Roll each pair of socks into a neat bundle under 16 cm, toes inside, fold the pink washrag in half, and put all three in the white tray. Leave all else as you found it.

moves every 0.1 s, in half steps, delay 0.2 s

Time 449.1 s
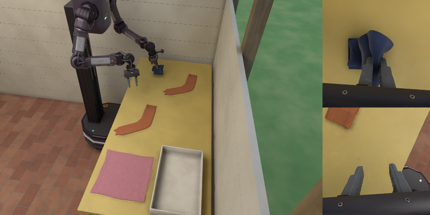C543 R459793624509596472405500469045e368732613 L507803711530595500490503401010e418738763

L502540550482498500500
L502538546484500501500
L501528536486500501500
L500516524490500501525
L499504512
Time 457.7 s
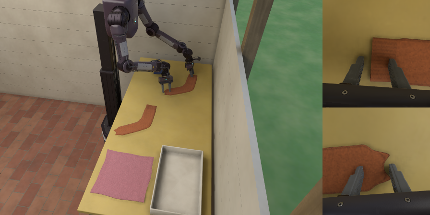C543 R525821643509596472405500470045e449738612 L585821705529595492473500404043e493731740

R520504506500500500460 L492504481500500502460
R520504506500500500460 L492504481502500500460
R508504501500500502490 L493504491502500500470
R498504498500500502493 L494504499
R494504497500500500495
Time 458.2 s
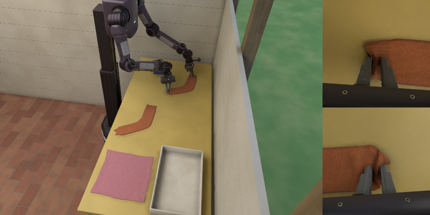C543 R530821645509596473405500470004e452738615 L584821701528596492473500404003e493731738

hold
hold
R498504500
hold
hold
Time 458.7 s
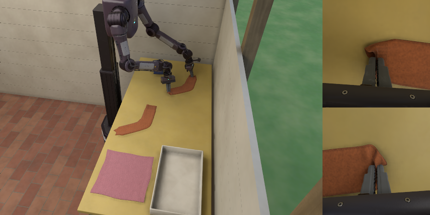C543 R529821645509596473405501470004e452738615 L584821701528596492473500404003e493731738

R496492500 L496492502
R496474500 L494474501
R494448503 L492446503
R487424509 L485426509
R479410514 L477410514
R475406512 L473404514
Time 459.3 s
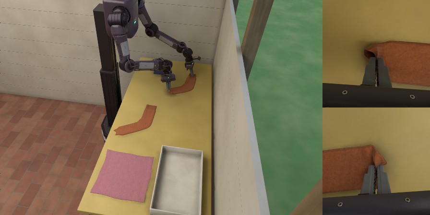C543 R528811646509596473405501470004e450737611 L583811702528596492473500404002e488733742

R481418486498498502500 L476418494500498500500
R492436453498494502500 L485436465
R503454424500492500500 L492452435502496500500
R508466408500492500500 L497462421502494500500
R505476422 L496474433
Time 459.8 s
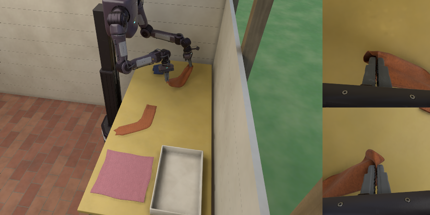C543 R525791641510596473406500467004e444736603 L578791698529595492474500403002e482736740

R503484448498496500500 L498482456498498500500
R502490476 L496490480
hold
hold
R498500502
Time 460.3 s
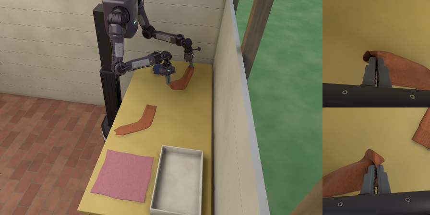C543 R527787625511596473407500463004e439735601 L578786685529596493477500403002e485734736

hold
hold
hold
R496500502
hold
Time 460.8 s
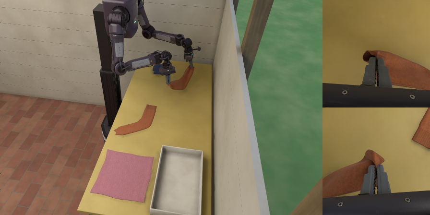C543 R527787625511596473407500463004e439735601 L578786685529596493477500403002e485734736

hold
hold
B499499500
B497494500
B494487500
R496498498 B491479500
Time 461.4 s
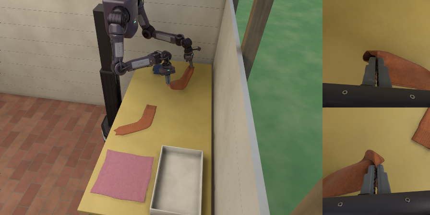C543 R526787625511596472407500463004e438735600 L577787685528596493477499403002e484734735

B487472500
B484465500
B481459499
B479454499
B476449500
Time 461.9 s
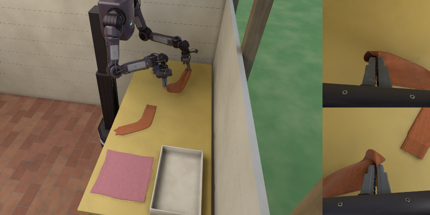C543 R517787612511596472407500463004e428735585 L568786672528596493477499403002e474735720

B474445500
B473442500
B472439500
L498498498 B472438500
B471438499
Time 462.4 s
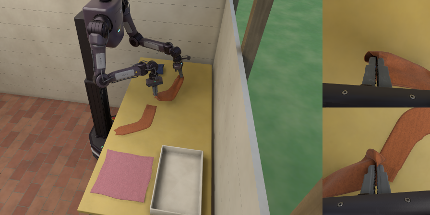C543 R498787585511596472407500463004e409735556 L550786644529596493477499403002e455735691

B471438499
B472440500
B473442500
B475445500
B477449500
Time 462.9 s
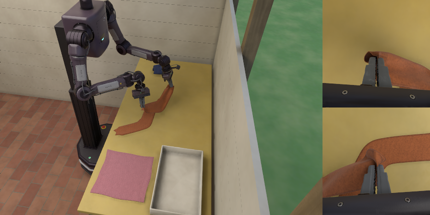C543 R475787550511596473407500464004e388735526 L526786609529596493476500403002e434734660

B479454500
R500498504500500500500 B481460499
B484466499
B487473500
B491480500
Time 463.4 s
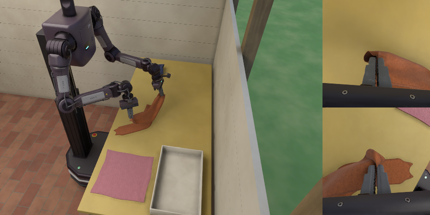C543 R461787529511596473407500464004e373735504 L512786588529596493476500403002e419734638

B494487500
hold
hold
hold
hold
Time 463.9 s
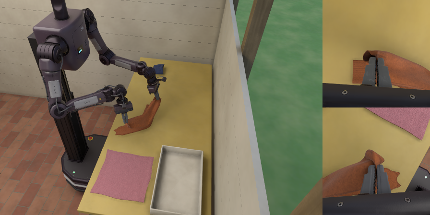C543 R456787522511596473407500464004e369735498 L507786581529596493476500403002e415734633

hold
hold
hold
hold
hold
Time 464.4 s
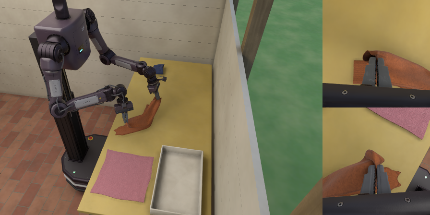C543 R456787522511596473407500464004e369735498 L508786581529596493476500403002e415734633

hold
R495512508 L493512509
R489526513500498500500 L485528515
R480544520 L476546524500498500500
R476560526500498498500 L471558530
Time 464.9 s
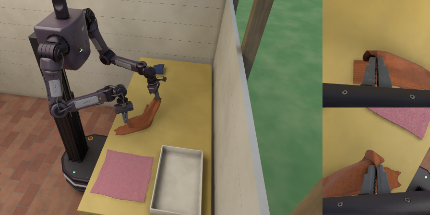C543 R456789523511596473407500464004e369735498 L507789583528596493476500403002e414735634

R476562526500498498500 L471562530500498498500
R476558524 L472560524
R476558522500498500500 L474558522
R474556522 L474556522
R476552520 L476554520
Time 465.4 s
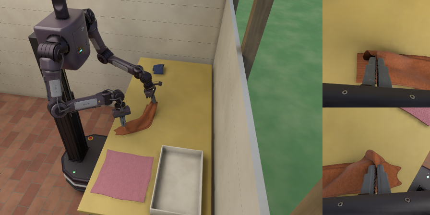C543 R449807530511595472407500462004e368735498 L499806590529595493478500402002e408737641

R476550520 L476550518
R481538514 L483536515
R487524511500500500527 L487524511500500500528
L492508505
R498496502 L494496501
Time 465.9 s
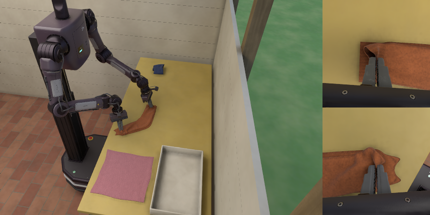C543 R444819534511595472408500462004e368736501 L494818595529595493478500402002e406737644

R498492502 L496492500
R496492502500500500537 L496490502500500500525
R490486499 L499482512
R482480498500500498516 L504474524
R478478502502500496500 L508462545
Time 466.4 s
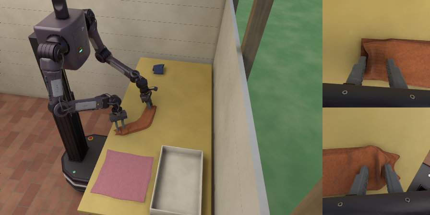C543 R443817535511595472408500462043e368736500 L494817595529595493478500402040e404737645

R479478506502500496506 L512454565
R483482513502500496500 L515454580
R485488515501500494500 L515460580
R489492513500500496500 L513470561
R493496507502500498500 L507480539
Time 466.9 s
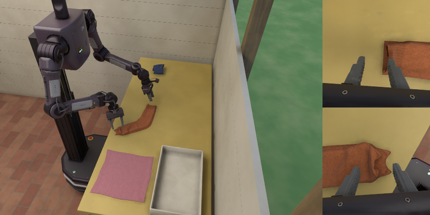C543 R438812537515596474408504462058e365734495 L497806611529595493478500403040e400737649

R496498504 L504488518
hold
hold
hold
hold
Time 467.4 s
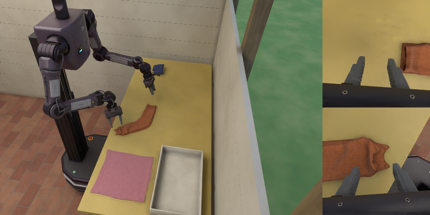C543 R437811538516596475408505462058e365733494 L499803619529595493478500403040e399737649

hold
R500498502
hold
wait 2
R501512492
R503526484
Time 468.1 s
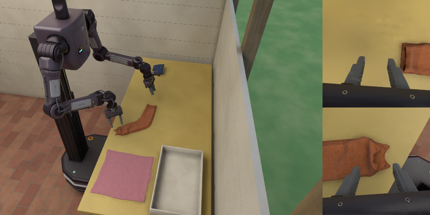C543 R438811538516596475408505462058e365733494 L499803619529595493478500402040e399737649

R506538480498500498500
R506542478
R505530484
R502516496500500500483
R506506503
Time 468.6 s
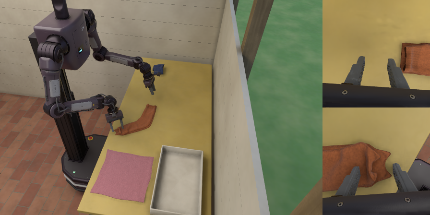C543 R439820534517595474408506462058e364735497 L499803619529595493478500402040e399737649

R512504505500500500466
R519504508
R521504510502500498460
R517504508500500500460 L500500500
R514504505500500500465
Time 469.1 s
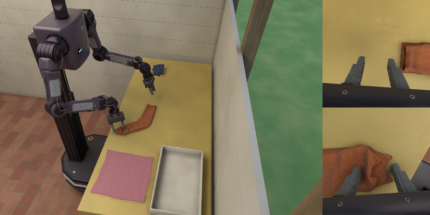C543 R443821535517595475408506462035e366736500 L499803619529595493478500402040e400737649

hold
hold
hold
R494506497
R496504498
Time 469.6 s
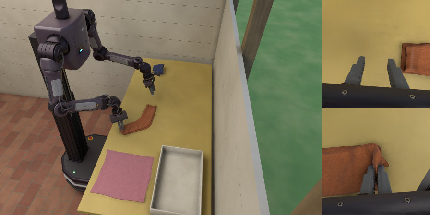C543 R446821536517595475408507462005e368736501 L499803619529595493478500402040e399737649

R500496500
R506484503498500504500
R519464508498500504500
R531452513497500506500
R541462518497500508500
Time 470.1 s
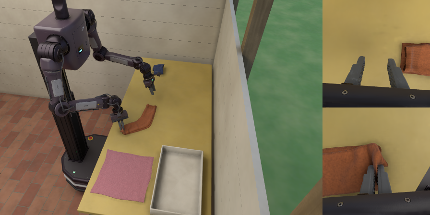C543 R448817537515595474408505462005e370736502 L499803619529595493478500402040e399737649

R544482520497500508500
R544506520497500506500
R539524517497500506500
R527526512498500504500
R515516507498498502530
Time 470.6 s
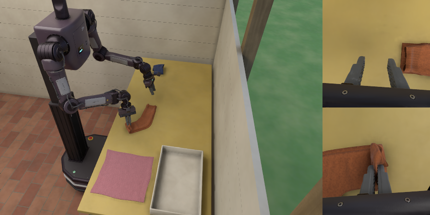C543 R461816543508595471407496462005e382737511 L499803619529595493478500402040e399737649

R506506503500498502500
R500498500
R498494500
R496490500500500498527
R496480504
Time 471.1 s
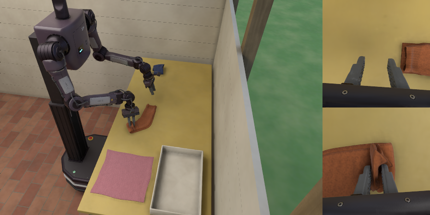C543 R462817543507595471408495462032e385737514 L499803619529595493478500402040e399737649

R491470509
R481462514503500492500
R467460513505502486500
R463472511507500485500
R467488507507500487500
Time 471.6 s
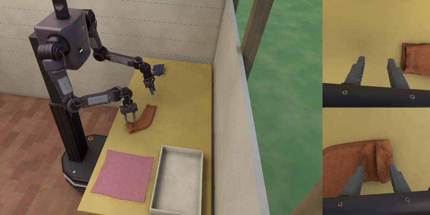C543 R457807547514595473408503462045e381737508 L499803619529595493478500402040e399737649

R482496502503500492500
hold
hold
R498500500
hold
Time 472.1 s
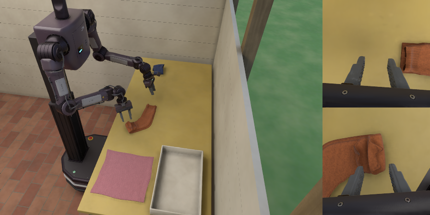C543 R454807547519595475408508462045e377736504 L499803619529596493478500402040e399737649

hold
R496498498
hold
hold
hold
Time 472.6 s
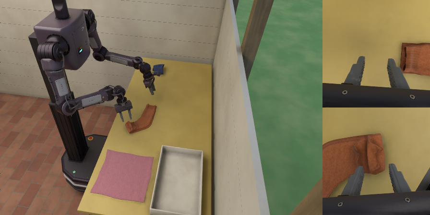C543 R454807547519595475408508462045e377736504 L499803619529595493478500402040e399737649

R501510494
R501522486
R504536478e494502503
R506546474502498500500e496502506
R506544474e495502510
R504536482e497502512
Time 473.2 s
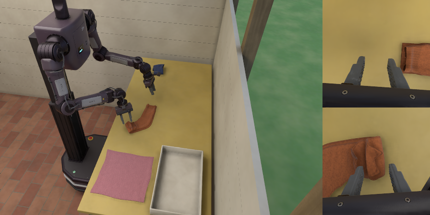C543 R455815543518595475408508461045e376737505 L499803619529595493478500402040e399737649

R501524492
R500512498500498498482
R508502503
R514498505500500500460
R517498508500500500460
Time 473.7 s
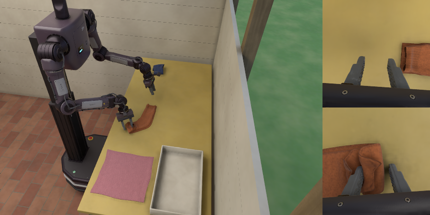C543 R456821541519595476408508461045e376737506 L499803619529595493478500402040e399737649

R517498508500500500460
R510498505500500500490
R500500500500500500492
hold
hold
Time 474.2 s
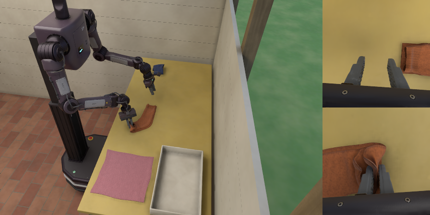C543 R461820543519595476409508461007e379737509 L499803619529595493478500402040e399737649

R498500498
R500500498500500500490
R498500500500500500495
hold
hold
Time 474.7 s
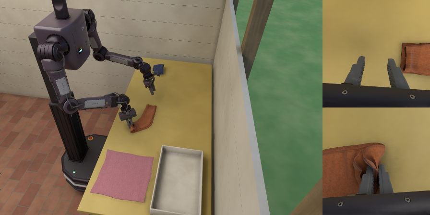C543 R461820542519595476409508461008e379737509 L499803619529595493478500402040e399737649

R498500498500500500495
R498500500500500500495
R498500500500500500495
hold
hold
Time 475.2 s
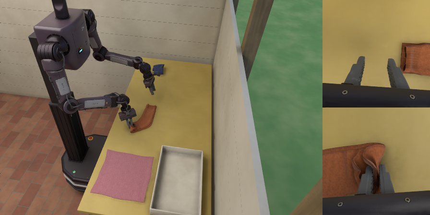C543 R460820543519595476409508461008e379737509 L499803619529595493478500402040e399737649

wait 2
R500498498
R506486501500502502500
R514472505498502504500
R527456512498500504500
R541446518497500506500
R550458520497502508500
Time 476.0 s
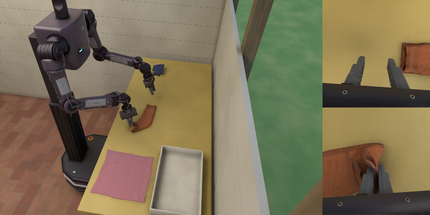C543 R463816543517595475408506461007e382737510 L499803619529595493478500402040e399737649

R554482521495502510500
R552512521495500510500
R548532520497500508500
R533530515497500506500
R519520510498500502528
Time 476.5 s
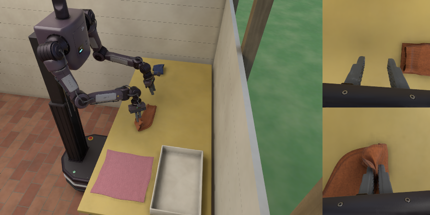C543 R479813549508595471408496462007e398734523 L499803619529595493478500402040e399737649

R508508505500500500500
R500496500
R498492500
R496490500500500500529
R494478505
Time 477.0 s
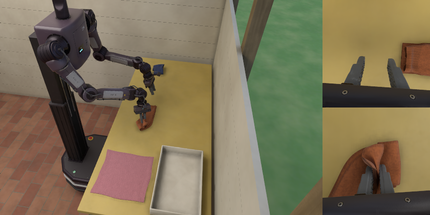C543 R482815551507595470408495462025e403731527 L499803619529595493478500402040e399737649

R487466509502500496503
R469462507505498486500
R448466504508496477500
R442480501510496477500
R452494498510496481500
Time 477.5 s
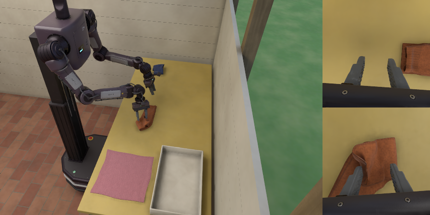C543 R475807553516595474408505461049e393735518 L499803619529595493478500402040e399737649

R474500498
hold
R500500500
hold
R496500498
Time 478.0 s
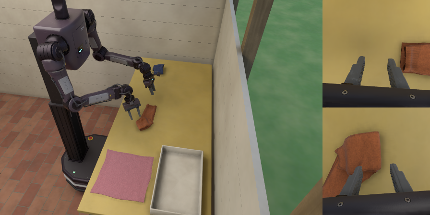C543 R469807553525595479410514459049e385737512 L499803619529596493478500402040e399737649

R499508494500500498500
R505520488500502498500
R512536481
R516544477502502500500
R514544479502504500500e511500511
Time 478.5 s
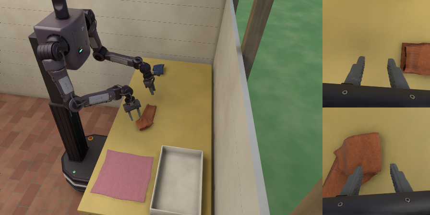C543 R471811551525594478409515460049e385737513 L499803619529595493478500402040e399737649

R509536487
R505522490
R500510498500500498480
R506502503
R514500505500500500460
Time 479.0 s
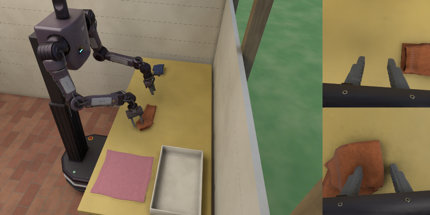C543 R474820548525595479409515462049e387737515 L499803619529595493478500402040e399737649

R519498508500500500460
R519496508500500500460
R510498505500500502490
R500500500500500502492
hold
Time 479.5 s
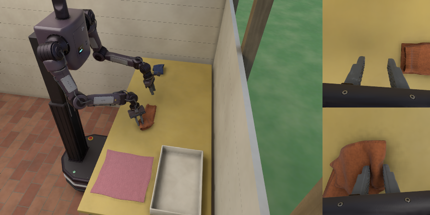C543 R478819550525594479409516462009e391736518 L499803619529596493478500402040e399737649

R496500496500500498493
R498500498500500498490
R496500498500500500495
hold
hold
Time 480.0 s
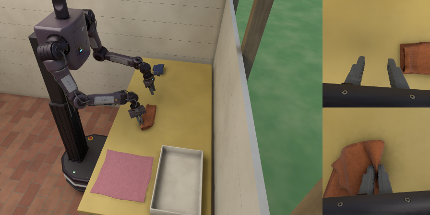C543 R478819550525594479409516462008e391736518 L499803619529595493478500402040e399737649

R498500500500500500495
hold
hold
R498494500498494502500
R500484502496484506500 L498498498
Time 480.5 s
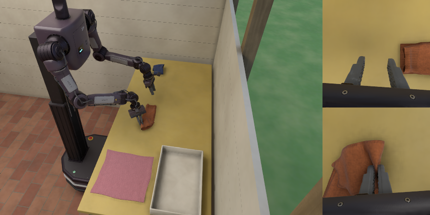C543 R478819550525594479409516462006e391736518 L499803619529595493478500402040e399737649

R505468508495468508500
R509450517495456508500
R510446519495450508500
R514454521493446507500
R514470525493446507500
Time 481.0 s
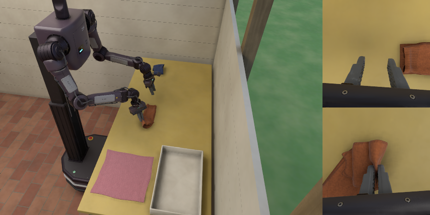C543 R481808554526595483429507430006e392736515 L499803619529595493478500402040e399737649

R510488527491446507500
R504508526492446505500
R500524528492446503500
R498532526492446503500
R496534526492448503500
